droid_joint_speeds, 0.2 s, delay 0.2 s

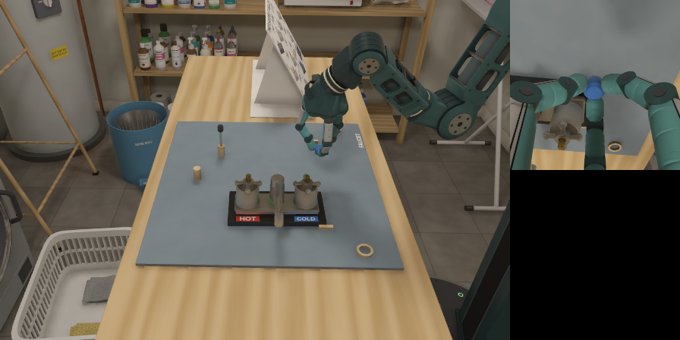R joints -26 15 118 -23 -98 -154, 453 136 111, 0 0 -100, -99 17 0, 16, tips 0 -17 152, 14 8 152, -14 8 152. Torso joints 774. Base. Camera 390 1001 680, 19 -78 -60, -97 -25 1

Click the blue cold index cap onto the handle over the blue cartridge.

[-0.33, 0.38, -0.39, 0.00, -0.02, 0.09, 0.99, 0.000, 0.000, 0.000, 0.000, 0.000, 0.000, 0.000, 0.000, 0.000, 0.000, 0.000, 0.000, 0.00]
